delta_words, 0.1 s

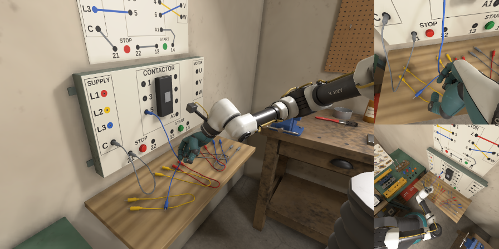R -22 398 574, -39 81 -45, -43 28 86, 12, tips 17 28 106, 18 66 108, 7 44 74, -10 40 66, -21 39 60. Base. Camera 549, -1 41 91, 100 2 0

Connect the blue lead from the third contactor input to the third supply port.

R right 4 down 18 near 12 tipaway 4 ccw 9 tipleft 1 open 1t500500500m500499500r500500500l501500499 B500500500
